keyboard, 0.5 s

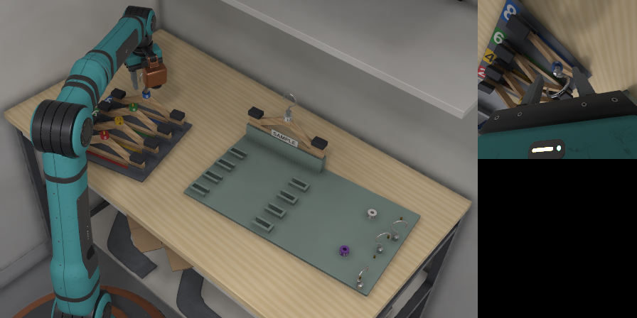R -264 1225 1610, 0 100 0, 88 0 47, 56. Camera 1376, 2 69 72, 100 -3 0

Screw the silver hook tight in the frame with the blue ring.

> e18
